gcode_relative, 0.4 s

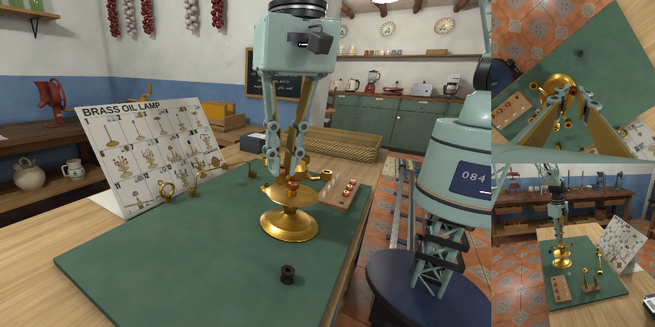R 777 -434 196, 0 0 -100, 70 -71 0, 18. Camera 1180 -260 355, -79 -50 -35, -55 84 3

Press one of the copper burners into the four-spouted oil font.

G91 G1 X-0.1 Y0.1 Z-0.5 A0.0 B0.0 C0.0 S29.1
